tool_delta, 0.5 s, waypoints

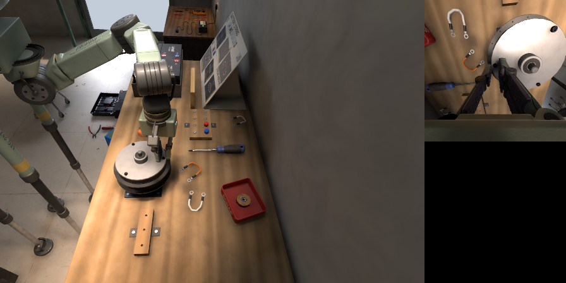R -107 518 430, 0 100 0, -100 0 2, 14. Camera 636, 5 73 68, 100 -7 0

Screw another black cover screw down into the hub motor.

R504505501500501363500
